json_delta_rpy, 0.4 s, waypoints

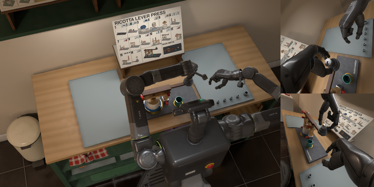R 352 -328 181, 1 37 -93, 76 60 25, 15, tips 15 26 124, 15 69 125, 7 43 74, -10 41 66, -22 39 60. L 417 -195 242, 0 4 -100, -65 76 3, 37, tips 15 -21 125, 24 -72 125, 7 -73 126, -10 -40 65, -22 -39 59. Base. Camera -410 425 1708, 48 -19 -86, -35 -94 1

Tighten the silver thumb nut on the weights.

{"right": {"thumb": {"thumb_x": 0.1, "thumb_y": -0.1, "thumb_z": 0.0}, "index": {"index_x": 0.0, "index_y": -0.4, "index_z": -0.1}, "middle": {"middle_x": 0.0, "middle_y": 0.1, "middle_z": 0.2}, "ring": {"ring_x": 0.0, "ring_y": 0.1, "ring_z": -0.6}, "little": {"little_x": 0.4, "little_y": 0.5, "little_z": -0.4}}, "left": {"position": {"x": 0.6, "y": -1.1, "z": 1.3}, "rotation": {"roll": -1.1, "pitch": -1.5, "yaw": 45.9}, "grip": 0.39, "thumb": {"thumb_x": -0.1, "thumb_y": -0.1, "thumb_z": 0.0}, "index": {"index_x": 0.0, "index_y": -0.4, "index_z": 0.7}, "middle": {"middle_x": 0.0, "middle_y": -0.1, "middle_z": 0.0}, "ring": {"ring_x": 0.0, "ring_y": 0.0, "ring_z": 1.0}, "little": {"little_x": 0.2, "little_y": 0.0, "little_z": 0.1}}, "base": {"forward": 0.1, "left": 0.1, "turn_left": 0.0}}
